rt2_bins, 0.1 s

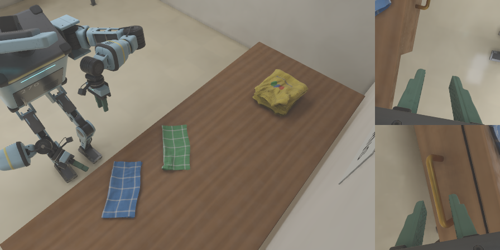R 544 -97 723, 76 38 -52, 57 -1 82, 32. L 479 111 949, 16 -11 -98, -99 -2 -16, 35. Base. Camera 1295 -261 1903, -39 47 -79, 74 67 4

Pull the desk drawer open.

0 131 129 126 128 128 128 180 128 128 128 128 128 128 175 128 128 128
